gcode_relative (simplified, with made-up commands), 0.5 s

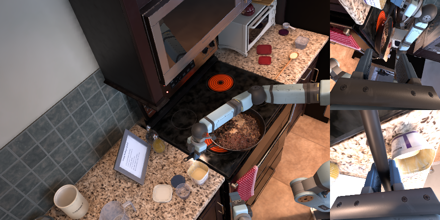R 816 -208 102, 26 18 -95, -56 83 0, 19. L 678 93 169, 9 -95 -31, -4 -31 95, 50. Camera 792 646 1450, 8 -66 -74, -98 8 -18

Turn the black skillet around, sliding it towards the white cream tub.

T1 G91 G1 X-98.0 Y84.9 Z-0.8 A0.1 B0.1 C24.2 S0.2
